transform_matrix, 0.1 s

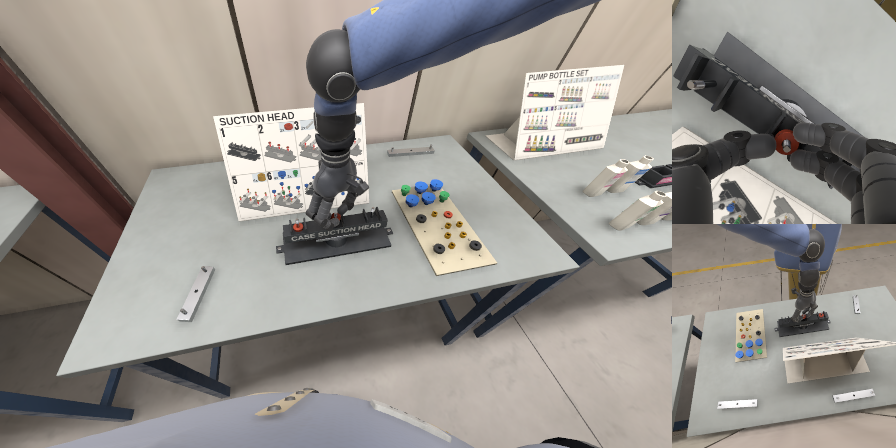R 565 78 99, 0 -1 -100, -80 59 -1, 15, tips 0 -19 158, 15 18 160, -15 17 160. Base. Camera 133 9 576, 65 10 -76, 16 -99 0
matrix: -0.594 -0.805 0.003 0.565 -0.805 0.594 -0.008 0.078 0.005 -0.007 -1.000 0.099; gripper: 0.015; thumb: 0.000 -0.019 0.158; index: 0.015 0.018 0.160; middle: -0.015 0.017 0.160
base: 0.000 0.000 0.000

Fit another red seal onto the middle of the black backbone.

matrix: -0.594 -0.805 0.003 0.565 -0.805 0.594 -0.008 0.078 0.004 -0.007 -1.000 0.099; gripper: 0.000; thumb: 0.000 -0.017 0.157; index: 0.015 0.016 0.159; middle: -0.015 0.015 0.158
